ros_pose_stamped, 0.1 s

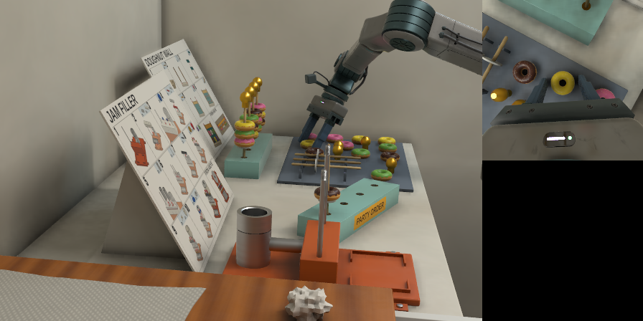R 562 -303 25, 47 16 -87, 33 -94 0, 62. Base. Camera 923 1522 485, -9 -96 -27, -100 9 2
pose: {position: {x: 0.5623, y: -0.3029, z: 0.0245}, orientation: {x: -0.953, y: -0.162, z: -0.253, w: 0.041}}
gripper: {position: 0.0624}
base: {forward: 0.0000, left: 0.0000, turn_left: 0.000}

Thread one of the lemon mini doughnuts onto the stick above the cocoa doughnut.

pose: {position: {x: 0.5621, y: -0.3027, z: 0.0246}, orientation: {x: -0.953, y: -0.162, z: -0.253, w: 0.040}}
gripper: {position: 0.0394}
base: {forward: -0.0002, left: 0.0000, turn_left: 0.000}
